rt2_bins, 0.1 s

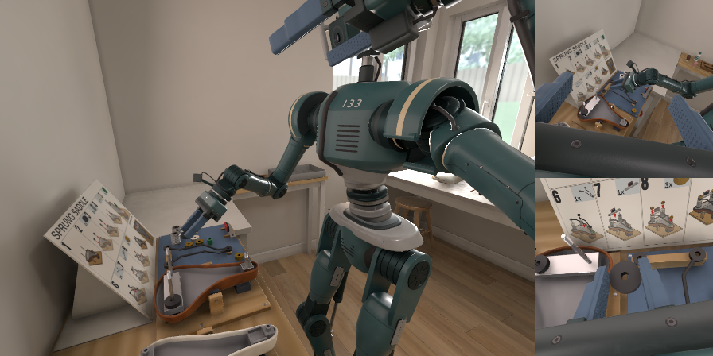R 510 -141 139, 76 11 -64, 15 -99 0, 34. L 348 245 549, 37 -87 -32, -92 -38 -3, 110. Base. Camera 538 553 480, -36 -89 -28, -92 38 -2

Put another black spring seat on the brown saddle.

0 131 138 133 128 128 130 199 128 128 128 128 128 128 0 128 128 128
